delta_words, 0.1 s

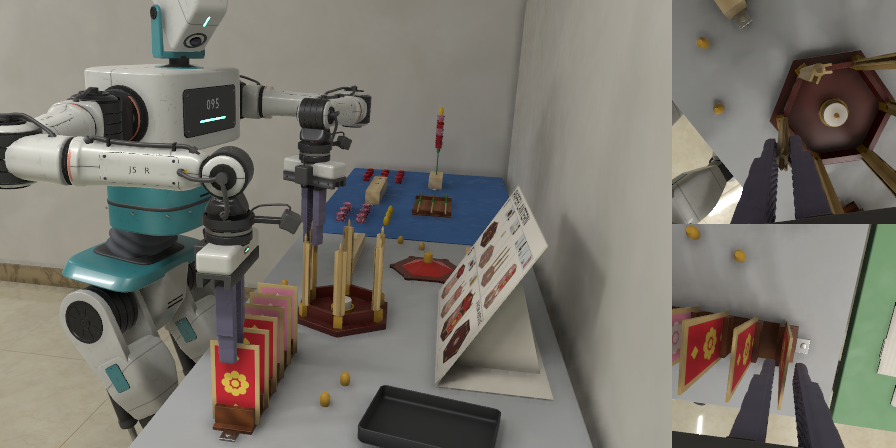R -136 433 822, 0 100 0, -17 0 -99, 20. L -36 406 1272, 0 100 0, 80 0 -60, 13. Base. Camera 559, 1 28 96, 100 -3 0

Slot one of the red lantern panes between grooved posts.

R right 0 L down 3 close 13 B500500500
